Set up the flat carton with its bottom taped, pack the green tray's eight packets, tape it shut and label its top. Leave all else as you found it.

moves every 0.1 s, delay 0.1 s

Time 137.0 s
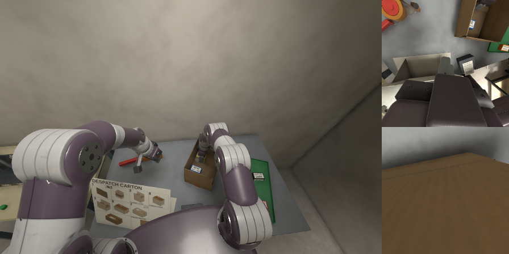C547 R524728383500600500538500593059e528614343 L461659337518597516592489462000e448553278

R500467499
R500454499
R500446499
R500443499499500500500
R499445499
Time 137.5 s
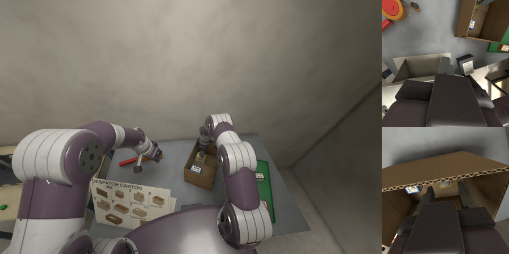C547 R524710383500600501538499593059e528597340 L461659337518597516592489462000e448553278

R499453499
R506462497499505500500
R525468491499522500500
R544473484500538500503
R556484479500546500500
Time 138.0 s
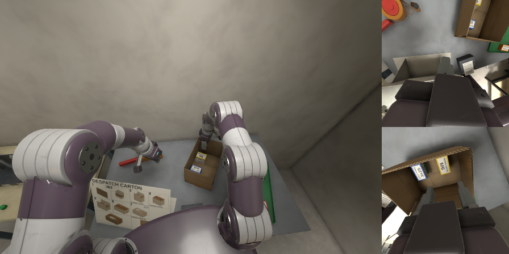C547 R528686382500600500550500586059e532579333 L461659337518597516592489462000e449553278

R560494478499549500500
R561502478499550500500
R561506478499550499500
R560509478499550499500
R560512478500550499503
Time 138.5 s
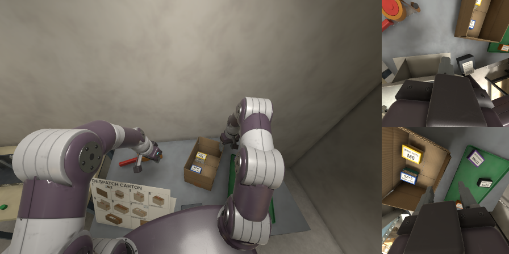C547 R562684369499600500600501505062e554573327 L461659337518597516592489462000e448553278

R560515477500550499500
R559518478500550499500
R557522479499549499500
R555526480499548499500
R552532480500547499500
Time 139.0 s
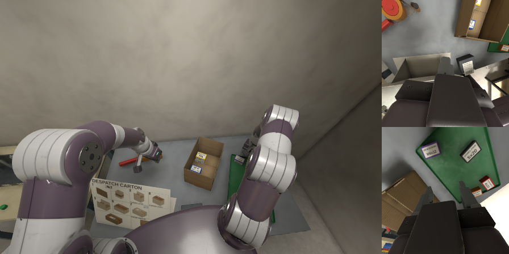C547 R590693359499600500571500429065e570579324 L461659337518597516592489462000e448553279

R546539482500545499500
R536548486500542498500
R524548490500535498500
R511528494500520499500
R503508498501507499500
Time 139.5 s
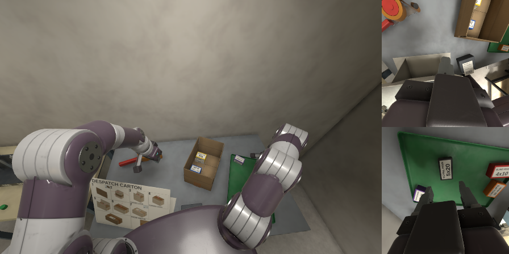C547 R612715351499600499500499400065e586600323 L460659337518597516592489462000e447553279

hold
hold
hold
R501517498500498500500
R501535498
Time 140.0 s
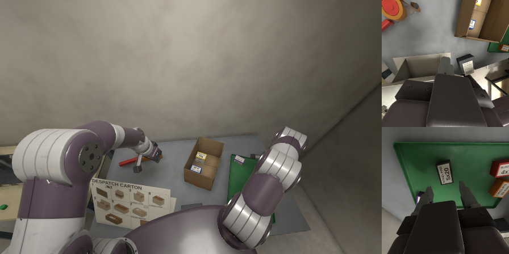C547 R613718351500600500494500400065e587602323 L460659337518597516592489462000e448553279

R500541498
R499537498500499499500
R499527498
R499516499501500499497
R499507499501500500497
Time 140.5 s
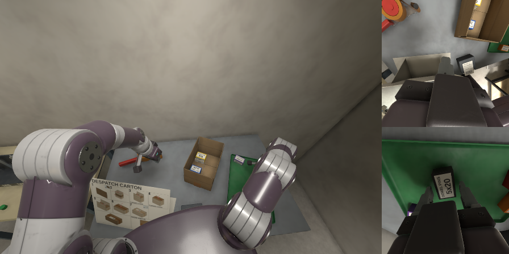C547 R613736350500600499496499400065e588620324 L460659337518597516592489462000e447553278

R499501499501500500497
R500499499
R500499499500500500497
hold
R499499499500500500497
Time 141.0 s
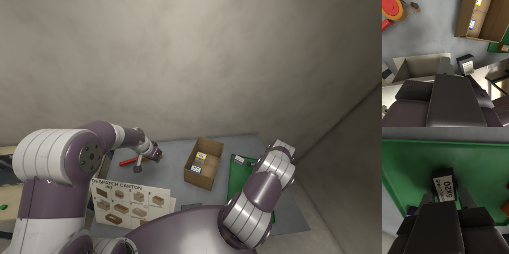C547 R613738351500600500496500400056e588622324 L460659337518597516592489462000e448553279

hold
R499498499500500500497
hold
R499499499500500499497
hold
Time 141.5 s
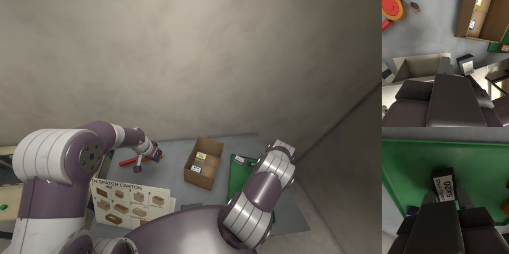C547 R613738351500600500496500400047e588622324 L460659337518597516592489462000e448553279

R500499499500500500497
R500498499
R500498499500500500497
hold
R499498499500500500497
R499498499500500500497
R499498499500500500497
R499493499500500500497
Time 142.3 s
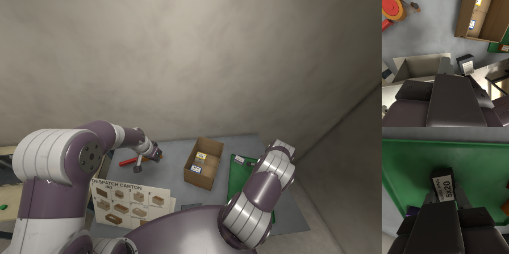C547 R613738351500600499496499400044e588622324 L460659337518597516592489462000e448553278

R499485499501500500497
R500471499501500500497
R498458499500501500497
R486447504500505500497
R470443509500509500497
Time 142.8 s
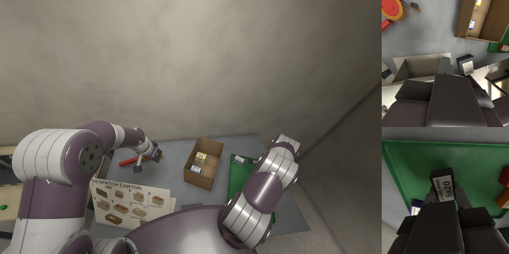C547 R612725351500600500494500400044e585605324 L460659337518597516592489462000e447553278

R459445514499509500497
R453450516499508500497
R449453517500507501497
R447456517500506501497
R445458518500505501497
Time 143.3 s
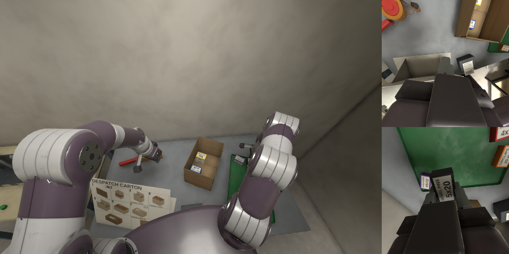C547 R592700358501600500480500402044e572584325 L460659337518597516592489462000e448553278

R443460518500505501497
R441464519500504501497
R440468520500503500497
R437474521500503500497
R437483521500504501497
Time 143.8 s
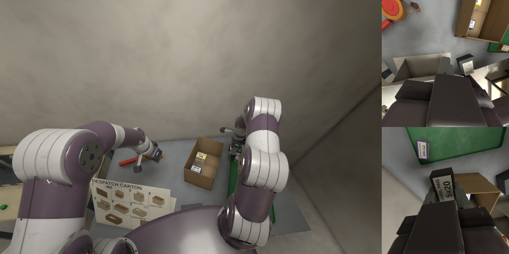C547 R562681369501600500473500404044e551570325 L461659337518597516592489462000e448553278

R445508517500506501497
R457528513500508501497
R476524507500506501500
R492508502
hold
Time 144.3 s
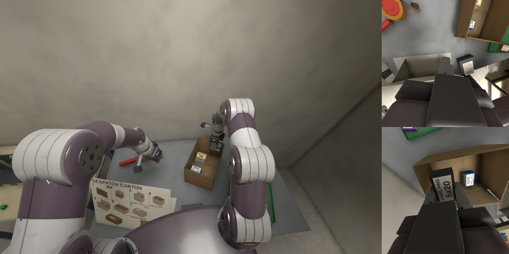C547 R537686378500600499462500407044e537576331 L461659337518597516592489462000e448553278

hold
hold
hold
R498498500500500499497
R498498499500500499497
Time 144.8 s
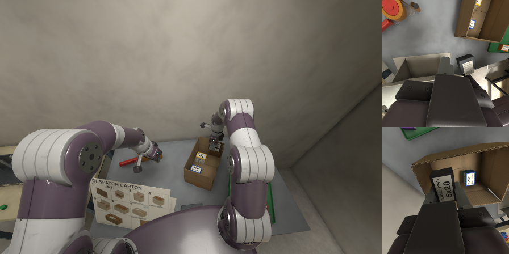C547 R537686378500600500462500407044e537576332 L461659337518597516592489462000e448553278

R499498499500500500497
R500498498500500500497
R500498498500500500497
R499498499
R499498499500500500497
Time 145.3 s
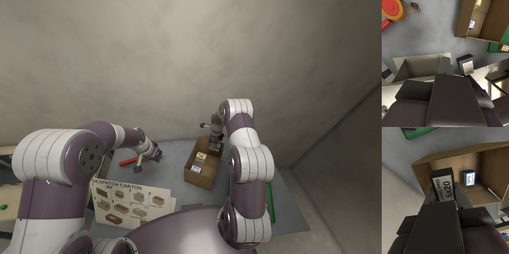C547 R537686378500600500462500407044e537576332 L461659337518597516592489462000e448553278

R499498499500500500497
hold
hold
R502519497501500500497
R503541496
R502551497
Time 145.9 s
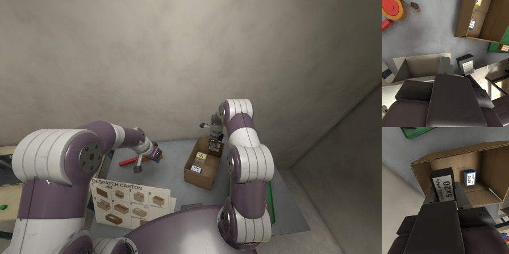C547 R537689378500600500462500407044e537579333 L461659337518597516592489462000e448553278

R501551499
R500551498501501499500
R499551498
R499551498501500500500
R500549498
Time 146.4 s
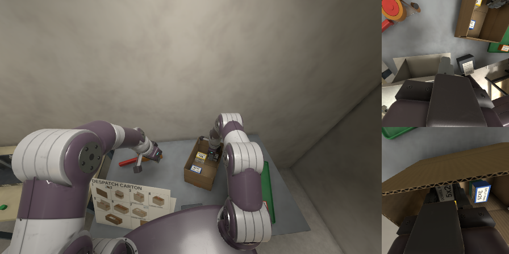C547 R537718377500600500462500408044e537601340 L461659337518597516592489462000e448553278

R500538499
R500524499
R499512499
R499505499500500500515
R499501499
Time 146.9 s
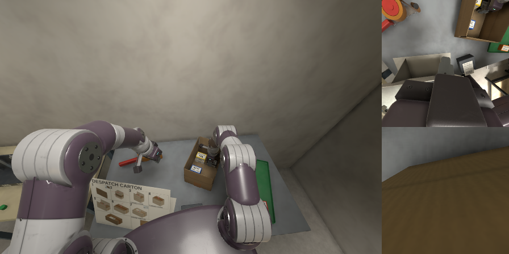C547 R537737377500600500462500408045e537619342 L461659337518597516592489462000e448553278

hold
hold
R500496499
R500484499
R500470499
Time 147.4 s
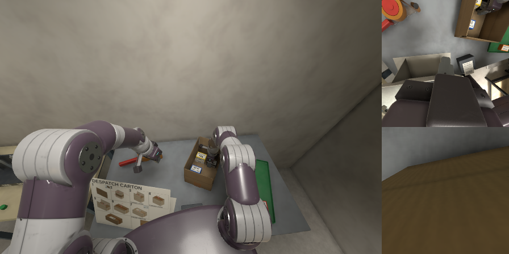C547 R537736377500600500462500408059e537619342 L461659337518597516592489462000e448553278

R500458498
R500451498
R499449499
R499448499
R499448499
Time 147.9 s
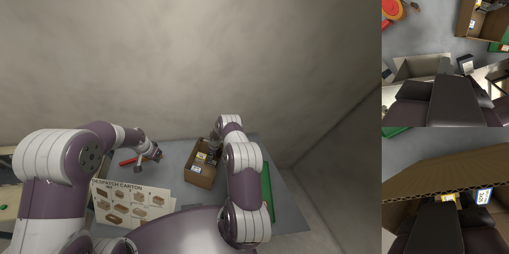C547 R538715377500600501462501408059e537598340 L461659337518597516592489462000e448553278

R500449499
R500455499
R502460497500499500505
R513458486504493499500
R527458473508486499511
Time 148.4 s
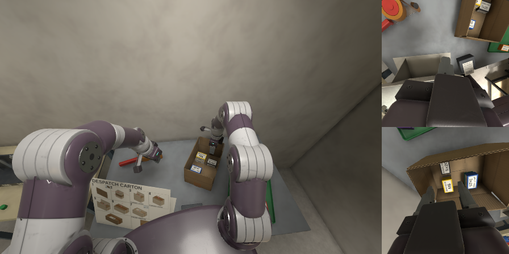C547 R538690377500600501462501407059e538578332 L461659337518597516592489462000e448553278

R540479459506485498500
R549504449502488497505
R551520447499491497500
R551528449498493497506
R550532449498494497500
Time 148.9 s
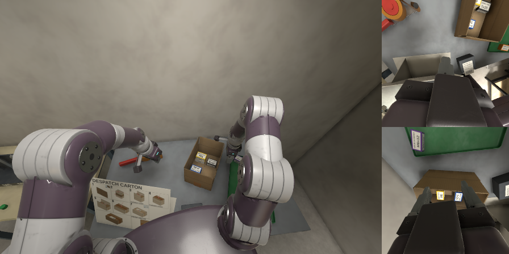C547 R559684356502599510484510402075e550565319 L461659337518597516592489462000e448553279

R549533448498495497505
R548534448498496497500e540526484 Le500499500
R548535448498497498506
R549534448498498498500
R549533448498499499500
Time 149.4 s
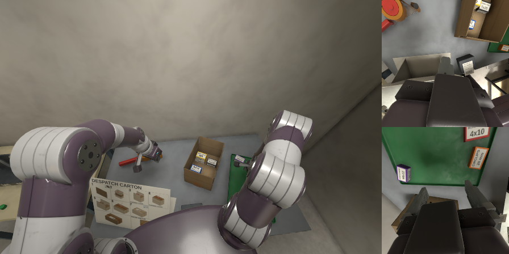C547 R584701329505600507493507400092e572576313 L461658337518597516592489462000e448552279

R550531448496500502500
R547527450495500505500
R530516468497500504500
R513504489
R504498499
